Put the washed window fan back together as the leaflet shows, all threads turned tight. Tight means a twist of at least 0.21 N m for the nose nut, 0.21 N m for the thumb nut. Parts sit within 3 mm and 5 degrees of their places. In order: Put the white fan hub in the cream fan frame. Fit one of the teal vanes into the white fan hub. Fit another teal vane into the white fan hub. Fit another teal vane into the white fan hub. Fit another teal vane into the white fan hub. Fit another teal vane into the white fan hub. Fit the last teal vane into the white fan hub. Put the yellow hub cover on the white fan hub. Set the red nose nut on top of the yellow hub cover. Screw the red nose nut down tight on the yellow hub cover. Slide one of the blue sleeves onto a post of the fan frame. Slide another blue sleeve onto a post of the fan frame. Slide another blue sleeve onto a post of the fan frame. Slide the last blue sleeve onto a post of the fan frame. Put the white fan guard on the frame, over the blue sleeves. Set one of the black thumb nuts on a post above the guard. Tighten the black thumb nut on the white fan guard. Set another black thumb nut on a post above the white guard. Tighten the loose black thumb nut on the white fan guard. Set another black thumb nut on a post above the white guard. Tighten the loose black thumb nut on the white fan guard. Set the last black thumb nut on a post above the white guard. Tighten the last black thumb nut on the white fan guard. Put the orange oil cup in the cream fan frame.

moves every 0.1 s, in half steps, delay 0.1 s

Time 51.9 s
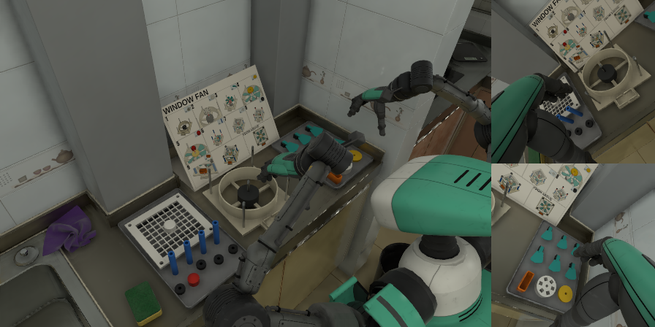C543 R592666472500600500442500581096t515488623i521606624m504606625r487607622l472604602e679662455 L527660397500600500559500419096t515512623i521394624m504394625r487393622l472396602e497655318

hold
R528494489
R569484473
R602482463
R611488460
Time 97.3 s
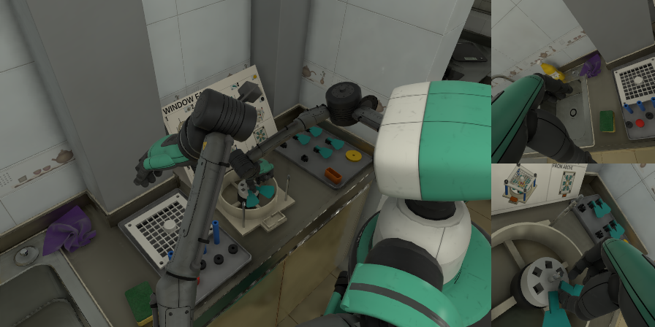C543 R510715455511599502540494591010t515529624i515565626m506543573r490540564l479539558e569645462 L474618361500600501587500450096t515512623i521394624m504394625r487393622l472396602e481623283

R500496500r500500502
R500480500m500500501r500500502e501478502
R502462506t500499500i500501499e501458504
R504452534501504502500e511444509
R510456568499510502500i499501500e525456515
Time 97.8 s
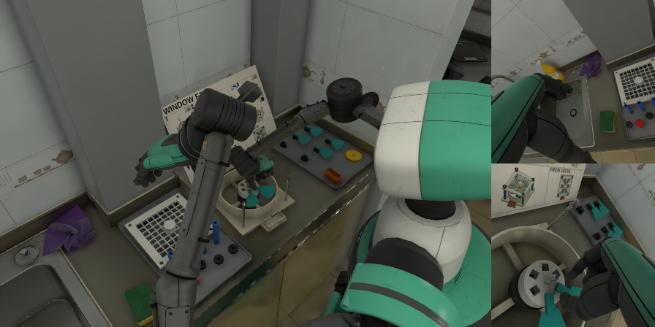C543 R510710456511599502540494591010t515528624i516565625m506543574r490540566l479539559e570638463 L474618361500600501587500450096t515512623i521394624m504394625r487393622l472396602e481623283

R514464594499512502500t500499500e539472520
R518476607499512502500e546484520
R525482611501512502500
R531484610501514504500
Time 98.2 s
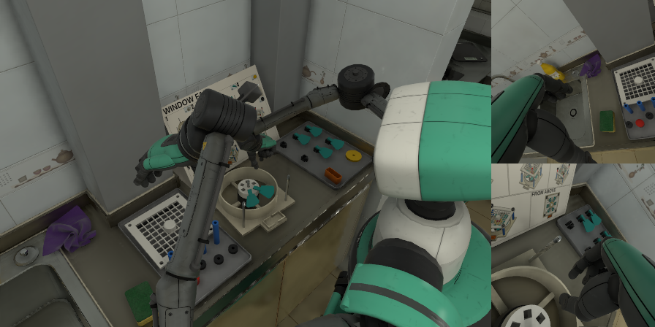C543 R514703476509600500548496587012t515527624i515566625m506543574r490540566l479539559e579633467 L474617361500600501587500450096t515512623i521394624m504394625r487393622l472396602e481623283

R537492602501512504500
R545502595501512504500
R556514588501512504500e550502512
R567524578501512504500e552502512
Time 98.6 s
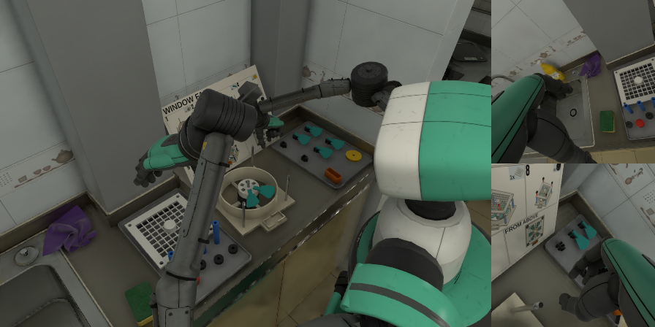C543 R523703498506600499556497583012t515527624i515566625m506543574r490540566l479539559e589634470 L474618361500600501587500450096t515512623i521394624m504394625r487393622l472396602e481623283

R583526567501512504500
R594526555501514504500
R599524539501514504500
R599524524501512502500
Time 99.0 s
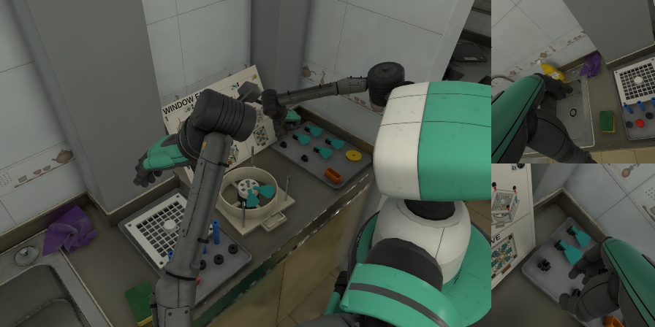C543 R538708510504600499563498578012t515527624i515566625m506543574r490540566l479539559e600636472 L474618361500600501587500450096t515512623i521394624m504394625r487393622l472396602e481623283

R602524513501512502500
R604526506501512504500
R607528501501512504500
R600528499501512502500
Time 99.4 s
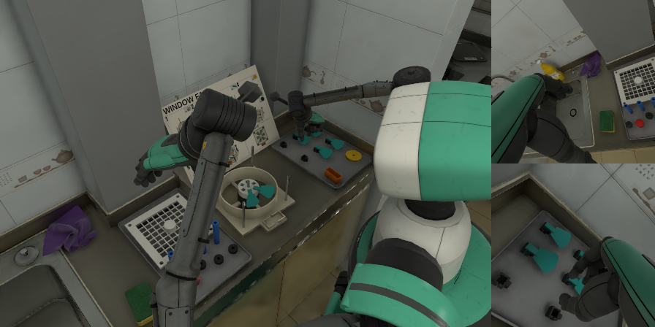C543 R563714513501600500571500571012t515527624i515566625m506543574r490540566l479539559e623639470 L474618361500600501587500450096t515512623i521394624m504394625r487393622l472396602e481623283

R562520498
R521512500
R500506500
hold
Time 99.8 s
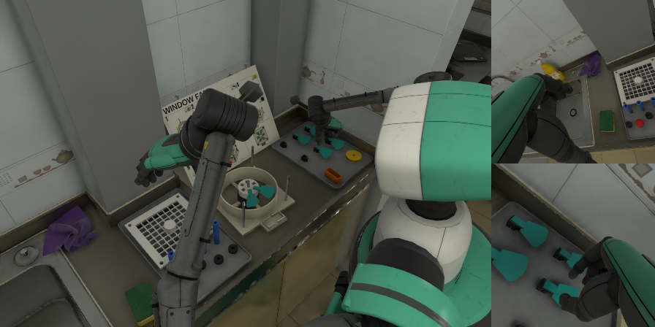C543 R574718513500600500573500568012t515527624i515566625m506543574r490540566l479539559e629639468 L474617361500600501587500450096t515512623i521394624m504394625r487393622l472396602e481623283

hold
hold
R492510507
R484522515500502500500
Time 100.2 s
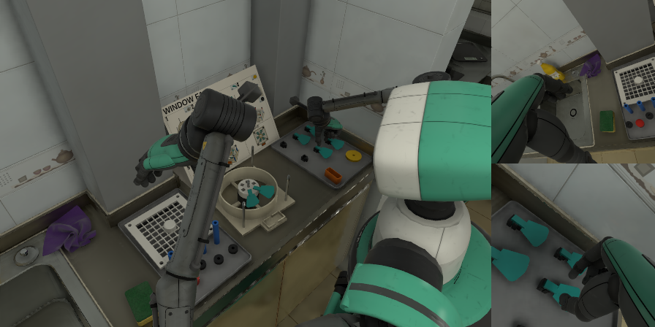C543 R573719513500600500573500568012t515527624i515566625m506543574r490540566l479539559e628640468 L474617361500600501587500450096t515512623i521394624m504394625r487393622l472396602e481623283

R483532513
R490536507
R497530503
R500520500
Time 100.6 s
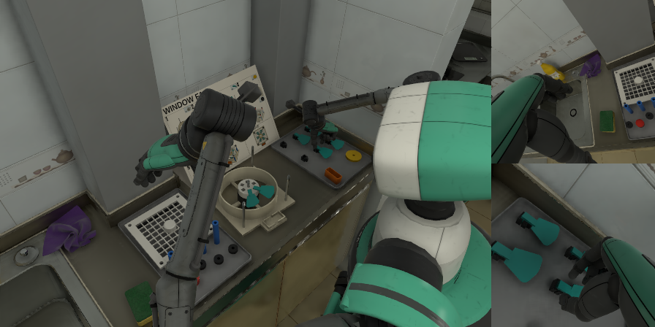C543 R570725516501600500574500567012t515527624i515566625m506543574r490540566l479539559e622641470 L473618361500600501587500450096t515512623i521394624m504394625r487393622l472396602e481623283

R502510499
hold
R500500500
Rt500502500i500497500
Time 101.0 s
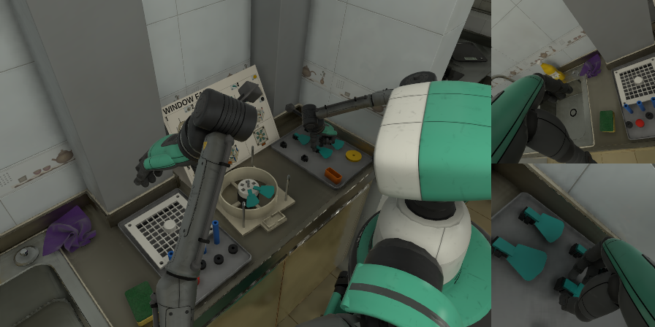C543 R571727516500600500574500567012t515527624i515566625m506543574r490540566l479539559e622641470 L474618361500600501587500450096t515512623i521394624m504394625r487393622l472396602e481623283

Rt500505500i501495500
Ri501494500
Rt500504500i501494500
Rt500504500i500499500
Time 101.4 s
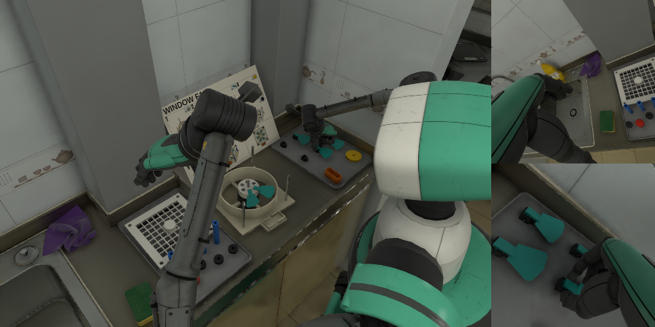C543 R571727516500600500574500567005t515532624i516562626m506543574r490540566l479539559e622641470 L474618361500600501587500450096t515512623i521394624m504394625r487393622l472396602e481623283

hold
Rt500502500
Rt501502499i501493498m500500499r500500499
Rt500505498i501489497m500500497r500500497l500500498
Rl501500497
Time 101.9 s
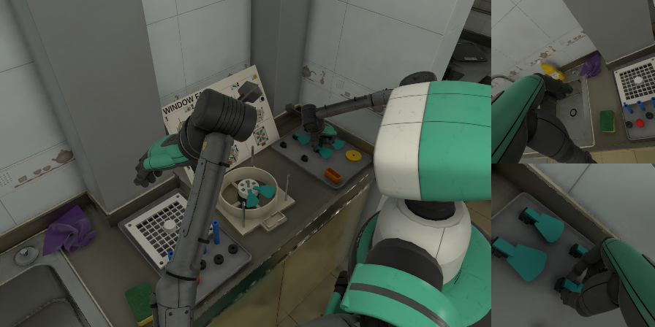C543 R571727516500600500574500567003t515534624i516560626m506543574r490540566l479539559e622641470 L474618361500600501587500450096t515512623i521394624m504394625r487393622l472396602e481623283

Rt500506498i501492498m500500497r500500497
Ri501494498m500500497r500500497l501501498
Rt501507498m500500497r500500497l500500498
R500496500t501508498i501493498m500500497r500500497l500500498
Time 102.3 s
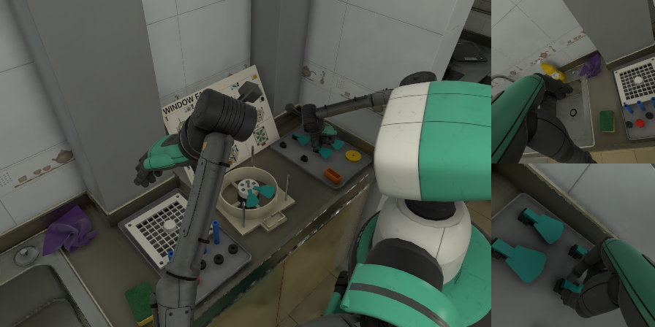C543 R571727516500600500574500567002t515534624i516558625m506544569r490540561l479540556e622641470 L474618361500600501587500450096t515512623i521394624m504394625r487393622l472396602e481623283

R500476500m500500497r500500497l500500498
R498456499500498500500
R486454488500484500500m500500497r500501498l500501498
R471462473500470500500
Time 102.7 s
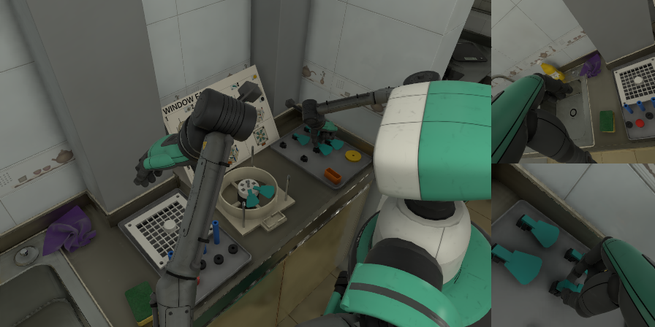C543 R569721515500600500571500571001t515534624i516558625m506544566r490540558l479540553e625640469 L474618361500600501587500450096t515512623i521394624m504394625r487393622l472396602e481623283

R449464455498464499500m500500497r500501498l500501498
R437464442498464499500
R439470443499462498500
R451476454499462498500m500501499r499502499l500501499e489492503
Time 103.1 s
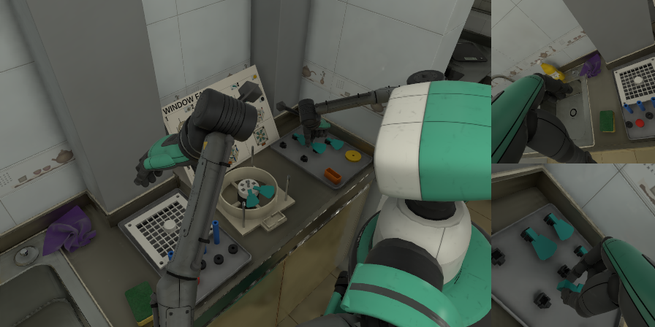C543 R558713504502600499549500587001t515534624i516558625m506544564r490541557l478541551e625639469 L474618361500600501587500450096t515512623i521394624m504394625r487393622l472396602e481623283

R453478456498464499500e489488503
R448476453498464499500
R445480450499462498500
R445482450500462500500
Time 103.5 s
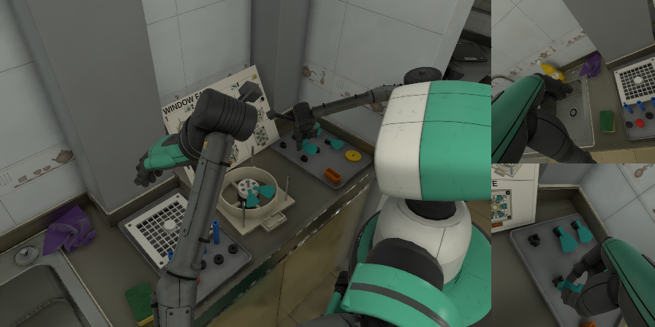C543 R548709496504600499528500596002t515534624i516558625m506545563r490543556l478542551e622637470 L474617361500600501587500450096t515512623i521394624m504394625r487393622l472396602e481623283

R445484448500464500500
R445486450499464498500
R448488453499462498500
R453492456499462498500
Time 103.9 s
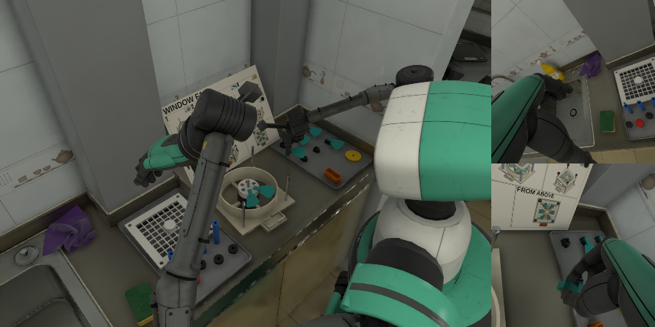C543 R536706485505600500500500600002t515534624i516558625m506545563r490543556l478542551e617637471 L474618361500600501587500450096t515512623i521394624m504394625r487393622l472396602e481623283

R447494449499464498500e466492504
R438494441500464500500e449488503
R436492440500462500500
R442494444499462498500
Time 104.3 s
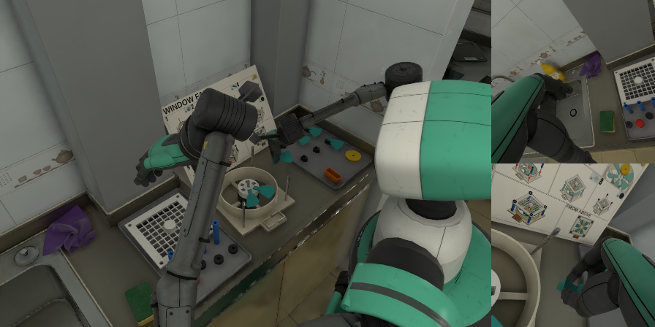C543 R524705474506600502473500596002t515534624i516558625m506545563r490543556l478542551e609635472 L474618361500600501587500450096t515512623i521394624m504394625r487393622l472396602e481623283

R439494443499464498500
R439498443500464500500
R454510458502462499500
R474524475502464499500e489504499
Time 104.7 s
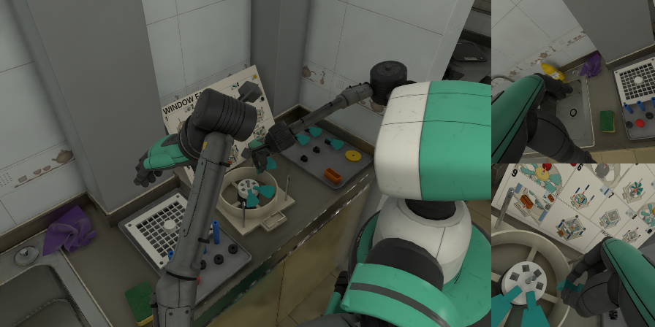C543 R510705462507600505445500583002t515534624i516558625m506545563r490543556l478542551e597635472 L474618361500600501587500450096t515512623i521394624m504394625r487393622l472396602e481623283

R490532488500478500500e498504501
R499532496e498506501
R502520499
R500506500
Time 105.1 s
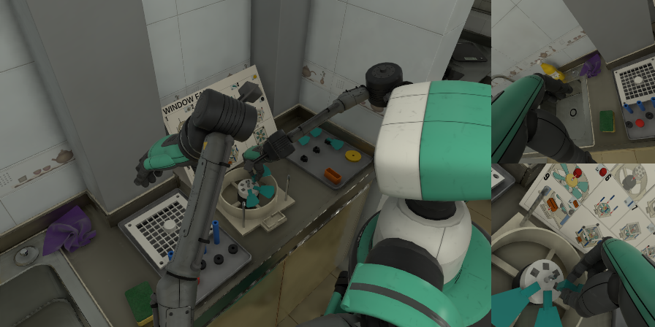C543 R509711461507600505437500577002t515534624i516558625m506545563r490543556l478542551e596636472 L474617361500600501587500450096t515512623i521394624m504394625r487393622l472396602e481623283

hold
hold
R503502503504504507500
R504506505510506512500
R503510503
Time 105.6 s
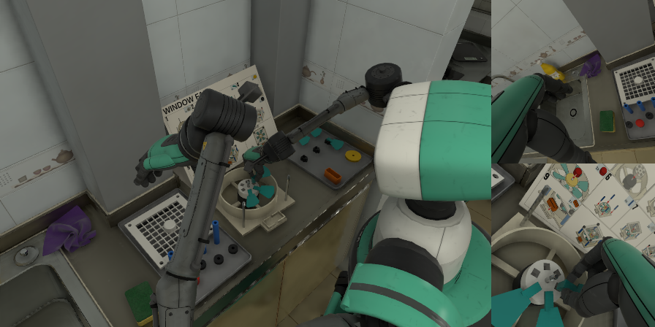C543 R509711461504600508438497579002t515534624i516558625m506545563r490543556l478542551e597637472 L474618361500600501587500450096t515512623i521394624m504394625r487393622l472396602e481623283

R500512500503502503500
R500514500
R500514500
R500508500
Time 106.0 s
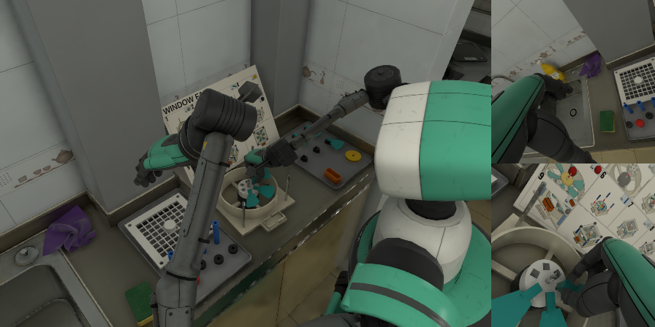C543 R509714461502599510440493579002t515534624i516558625m506545563r490543556l478542551e596638472 L474618361500600501587500450096t515512623i521394624m504394625r487393622l472396602e481623283

hold
hold
hold
hold
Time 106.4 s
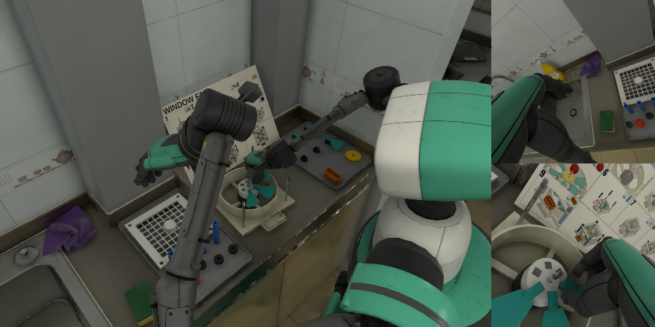C543 R509715461502599510440493579002t515534624i516558625m506545563r490543556l478542551e596638472 L474618361500600501587500450096t515512623i521394624m504394625r487393622l472396602e481623283

R500504500
R500506500500502500500
R503504497499516498500
R505500494499530498500
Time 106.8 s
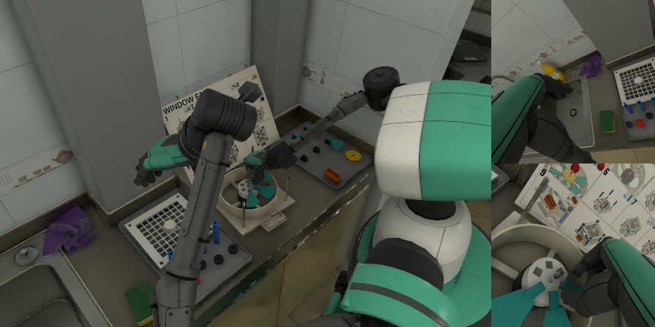C543 R509716461502599510441493580002t515534624i516558625m506545563r490543556l478542551e594639471 L474618361500600501587500450096t515512623i521394624m504394625r487393622l472396602e481623283

R504500493500536500500e460498493
R504500493500538500500
R504500493501538498500
R504500493501536498500
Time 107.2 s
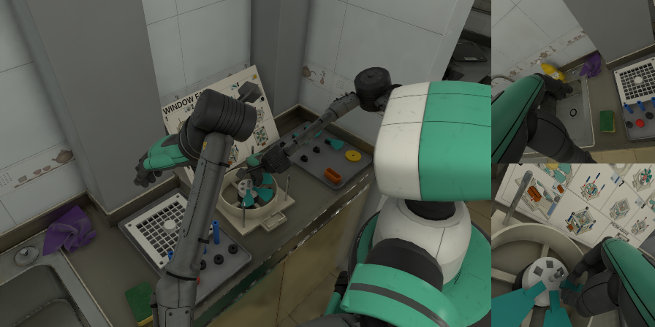C543 R510716460504600509464493593002t515534624i516558625m506545563r490543556l478542551e586639470 L474618361500600501587500450096t515512623i521394624m504394625r487393622l472396602e481623283

R504500493500536500500
R504500493500536500500
R502500491499536498500
R502500493499538498500
